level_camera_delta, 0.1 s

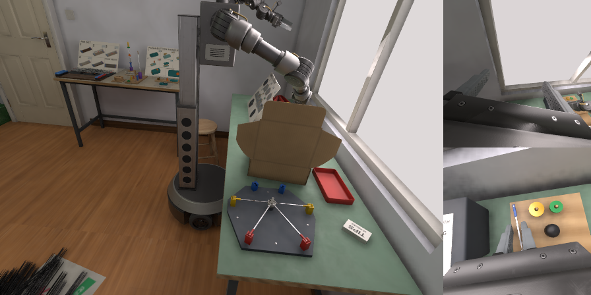R 579 599 1203, 56 83 2, 3 1 -100, 18. L 460 57 1691, 92 34 -18, -26 21 -94, 110. Base. Camera 1395, 4 52 85, 100 -7 0

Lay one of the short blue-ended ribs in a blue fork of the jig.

R499510500500500500500 L500500500
